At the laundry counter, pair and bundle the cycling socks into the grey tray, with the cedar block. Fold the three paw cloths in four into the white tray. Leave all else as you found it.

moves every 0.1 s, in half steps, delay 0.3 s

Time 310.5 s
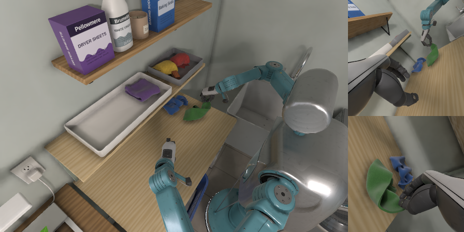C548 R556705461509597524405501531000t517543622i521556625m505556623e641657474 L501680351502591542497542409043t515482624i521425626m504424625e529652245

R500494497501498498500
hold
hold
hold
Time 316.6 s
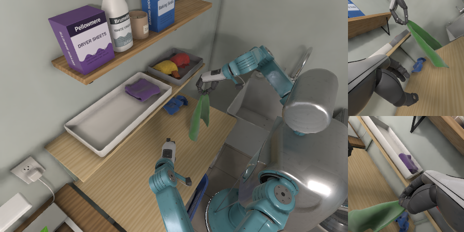C548 R537645409485599506404484524000t518544622i521556625m504555623e610627457 L501680351502591542497542409043t515482624i521425626m504424625e529652245

R493488484
R493492489499500502500
R497496495499500502500
hold
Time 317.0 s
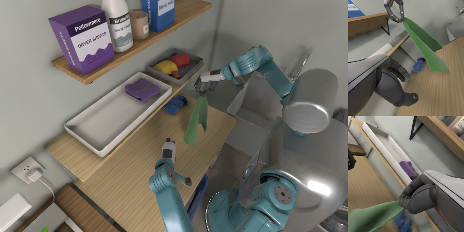C548 R534641403481598503405481524000t518544622i521556625m504555623e606624453 L501680351502591542497542409043t515482624i521425626m504424625e529652245

hold
hold
hold
hold
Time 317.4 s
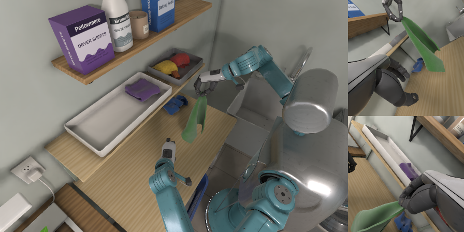C548 R534640402480598502405481524000t518544622i521556625m504555623e605624452 L501680351502591542497542409043t515482624i521425626m504424625e529652245

hold
hold
hold
hold
